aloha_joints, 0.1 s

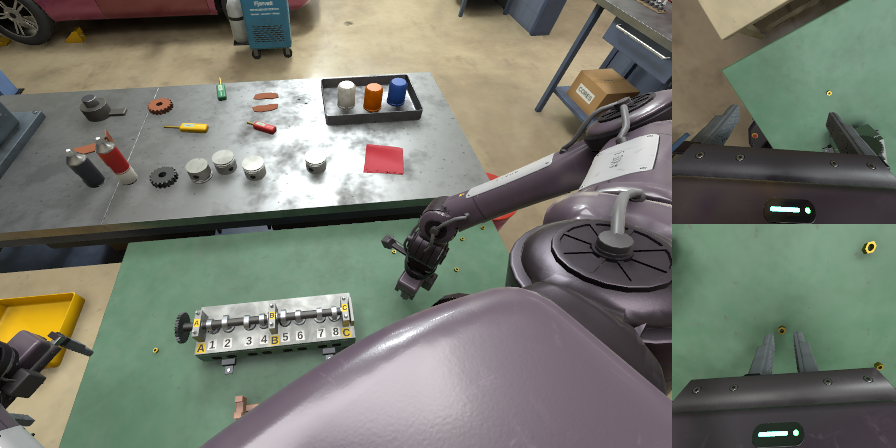R joints 68 79 -124 107 -36 -18 -89, 269 -390 47, 0 0 -100, 32 -95 0, 24. L joints 12 -5 22 98 -28 -109 35, 480 304 182, 0 0 -100, 50 -87 0, 110. Torso joints 836. Base. Head -36 54. Camera 114 -45 792, 47 -34 -81, -59 -81 0
[0.207, -0.089, 0.381, 1.713, -0.480, -1.909, 0.617, 1.00, 1.183, 1.380, -2.162, 1.865, -0.629, -0.314, -1.548, 0.22, 0.836, 0.000, 0.000, 0.000, -0.628, 0.942]

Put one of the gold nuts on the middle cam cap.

[0.205, -0.090, 0.382, 1.716, -0.481, -1.910, 0.617, 1.00, 1.178, 1.377, -2.164, 1.863, -0.619, -0.316, -1.548, 0.22, 0.836, 0.000, 0.000, 0.000, -0.628, 0.942]
